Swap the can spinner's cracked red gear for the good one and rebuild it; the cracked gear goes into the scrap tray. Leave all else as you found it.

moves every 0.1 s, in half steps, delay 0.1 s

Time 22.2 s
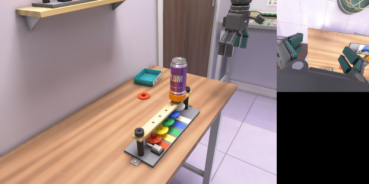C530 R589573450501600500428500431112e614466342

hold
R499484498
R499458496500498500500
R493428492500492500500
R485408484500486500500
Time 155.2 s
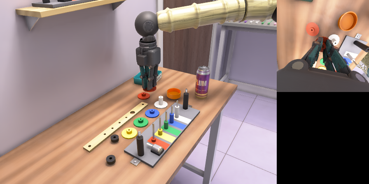C530 R505598442500600499579499439012e625533439

R498512602e493526509
R498512602e492526507
R498512602e483526505
R498508602e477524503
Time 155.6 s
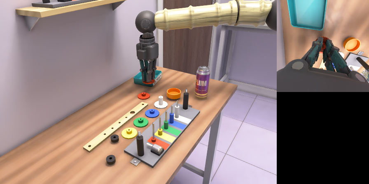C530 R505600465500600499580499439012e623539441

R497504600e474524500
R497500596e471522497
R499502574e478522498
R497506546e480514497
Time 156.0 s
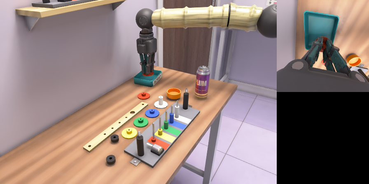C530 R505601485500600499579499439012e617544441

R497504520e490506497
hold
hold
hold
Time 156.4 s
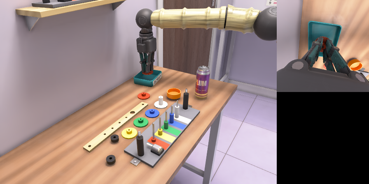C530 R505602488500600500579500439012e615545440

hold
hold
R499498496
hold
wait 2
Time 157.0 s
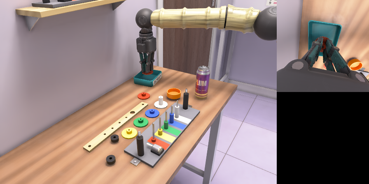C530 R505602488500600500579500439012e615545440

R500520500
R499540498
R500546500
R500538500
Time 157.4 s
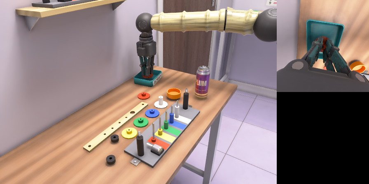C530 R505609488500600500580499439012e616547441

R500528500
R499520498
hold
R499506498
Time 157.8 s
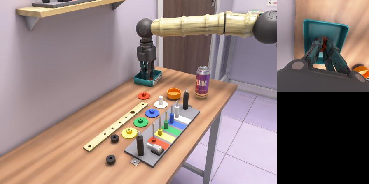C530 R505613488500600500579500439012e616549442

hold
hold
R500504500
R500502500500500500518
R500500500
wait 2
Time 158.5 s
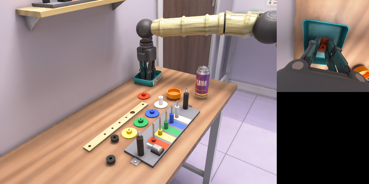C530 R505613488500600500579500439030e616549442

R499498498
Re503506503
hold
hold
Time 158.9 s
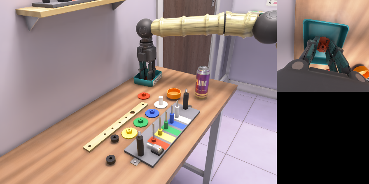C530 R505613488500600500580500439031e616549442

hold
R499474498
R499454496
R496458480
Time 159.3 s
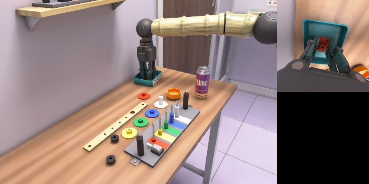C530 R505609488500600500580500439031e616547441

R494480459
R491496435e515486500
R488502416500500500516e515488500
R484502405e509484496
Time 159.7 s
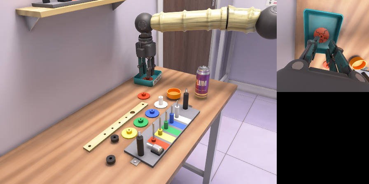C530 R503606477500600500579500439031e618543441

R483498403e504480494
R486494406e501480493
R487492415e499482492
R489500435
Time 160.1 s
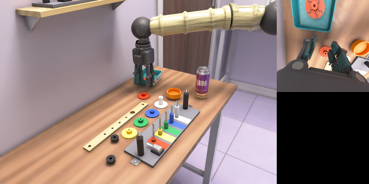C530 R500605457500600501579500439047e619539439

R492506458
R496508480
hold
hold
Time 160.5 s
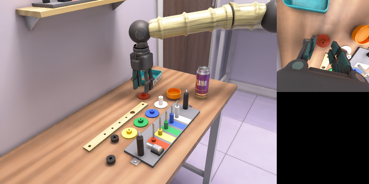C530 R499606449500600500580500439047e618538439

hold
hold
R501518502500500500484
R501536504
R501538504
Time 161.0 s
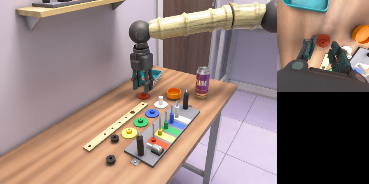C530 R499609449500600500580500439040e618539439

R500524500
R499510498
R499504498
hold
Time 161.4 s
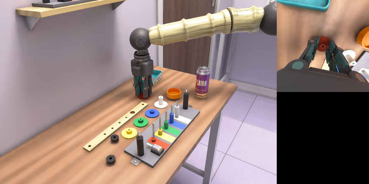C530 R499613449500600500580500439031e618540440

R500500500500500500469
hold
hold
hold
